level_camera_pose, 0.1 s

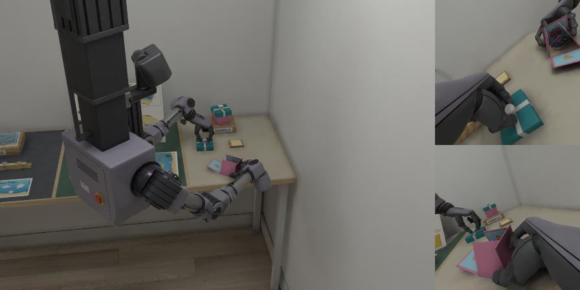R 86 1365 1885, -73 50 46, 46 -14 88, 43, tips 16 6 124, 22 42 64, 5 87 125, -11 38 58, -27 37 54. L -58 1347 2109, 6 100 0, -99 6 -8, 18, tips 15 -28 125, 22 -62 126, 5 -60 126, -11 -40 66, -27 -37 59. Base. Camera 2187, 0 55 84, 100 0 0
R522841721427550546546486588043t500500500i500500500m500500500r500500500l500500500 L485837777506600500401506492018t500500500i500500500m500500500r500500500l500500500 B500500500

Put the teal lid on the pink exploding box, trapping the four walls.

R522841721427550546546486588041t499501500m500498500 L485837777506600500401506492003t500496499i500505500m500502499
